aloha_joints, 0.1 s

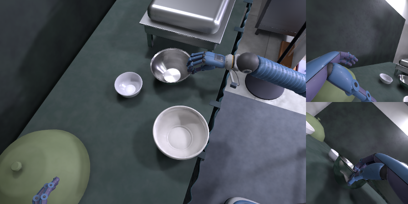R joints 9 56 15 119 51 -36 12, 716 -524 885, 69 13 -71, 70 13 70, 15, tips 15 25 144, 23 55 142, 6 55 141, -11 59 138. L joints 64 23 -14 99 69 -69 42, 840 124 1107, 6 -86 -50, -94 11 -31, 116, tips 15 27 139, 23 -111 142, 6 -111 142, -11 -111 137. Torso joints 218. Camera 611 72 1702, 23 -41 -88, -92 -38 -6
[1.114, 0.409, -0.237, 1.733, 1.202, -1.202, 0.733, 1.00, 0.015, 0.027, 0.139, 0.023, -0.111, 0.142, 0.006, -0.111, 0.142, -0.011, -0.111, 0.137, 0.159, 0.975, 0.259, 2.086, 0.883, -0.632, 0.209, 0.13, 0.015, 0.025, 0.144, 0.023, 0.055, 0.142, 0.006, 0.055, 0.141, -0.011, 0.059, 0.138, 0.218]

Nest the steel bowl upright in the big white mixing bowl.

[1.113, 0.409, -0.237, 1.734, 1.202, -1.201, 0.732, 1.00, 0.015, 0.027, 0.139, 0.023, -0.111, 0.142, 0.006, -0.111, 0.142, -0.011, -0.111, 0.137, 0.181, 1.045, 0.261, 2.108, 0.973, -0.650, 0.208, 0.00, 0.016, 0.048, 0.143, 0.021, 0.044, 0.137, 0.005, 0.051, 0.139, -0.011, 0.054, 0.136, 0.218]
